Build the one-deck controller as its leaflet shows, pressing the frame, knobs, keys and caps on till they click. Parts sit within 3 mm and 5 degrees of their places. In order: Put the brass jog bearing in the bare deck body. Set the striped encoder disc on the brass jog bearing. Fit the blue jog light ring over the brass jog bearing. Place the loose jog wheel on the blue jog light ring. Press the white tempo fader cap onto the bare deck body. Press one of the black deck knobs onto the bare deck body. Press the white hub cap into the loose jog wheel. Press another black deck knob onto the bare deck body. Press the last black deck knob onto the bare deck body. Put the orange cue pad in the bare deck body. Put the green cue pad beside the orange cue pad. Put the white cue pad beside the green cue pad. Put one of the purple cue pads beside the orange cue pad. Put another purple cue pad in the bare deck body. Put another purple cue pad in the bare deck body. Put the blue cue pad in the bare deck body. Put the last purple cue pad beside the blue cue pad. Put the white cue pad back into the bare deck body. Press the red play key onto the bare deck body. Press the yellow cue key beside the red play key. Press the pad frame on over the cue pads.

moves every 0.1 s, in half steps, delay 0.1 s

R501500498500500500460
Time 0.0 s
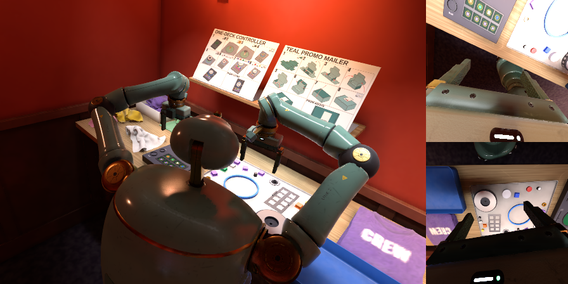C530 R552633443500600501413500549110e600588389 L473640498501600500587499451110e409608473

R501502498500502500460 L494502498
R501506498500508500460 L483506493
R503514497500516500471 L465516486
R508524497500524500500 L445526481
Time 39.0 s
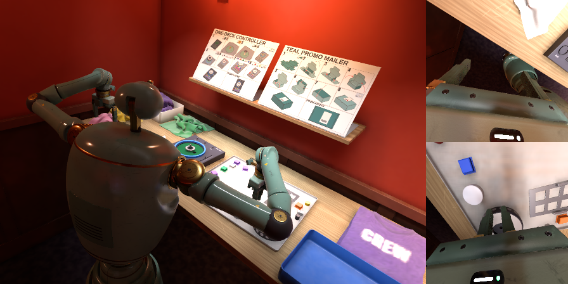C530 R567691462500600501570499571019e563651393 L378663560500600500591500459110e320633524

R565500427
R556502440e473508466
R538510459
R522520476
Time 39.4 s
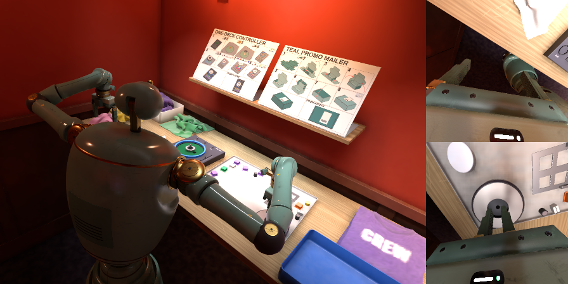C530 R580692448500600501570500571019e556654382 L378663559500600500591500459110e320633524

R508520490
R501516496
R500510500
hold
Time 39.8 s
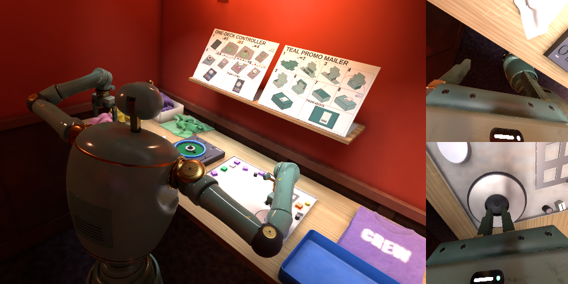C530 R581696446500600500570500571019e554655380 L378663560500600500591500459110e320633524

hold
hold
R500504500
R498512499
R499522497
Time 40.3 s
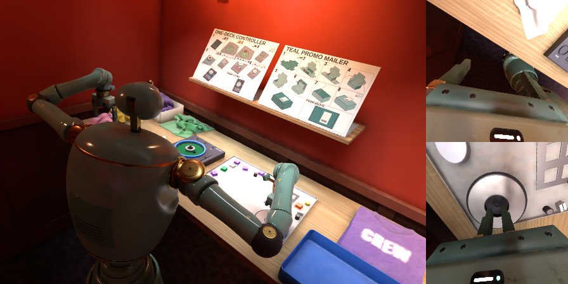C530 R581697446500600500570500571019e554655380 L378663560500600500591500459110e321633524

R501528498
R500524500
R500518500
R500512500e496512499
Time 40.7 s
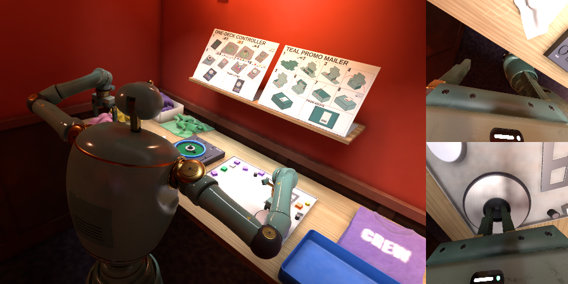C530 R581702446500600500570500571019e553656380 L378663560500600500591500459110e321633524

R498508499501500498532
R500504500
R500502500500500500500
hold
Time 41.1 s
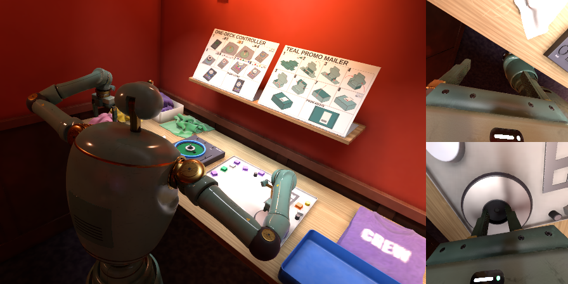C530 R581704446501600500570499571036e553657380 L378663560500600500591500459110e320633524

hold
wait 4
R501494498
R498484499
R491468512
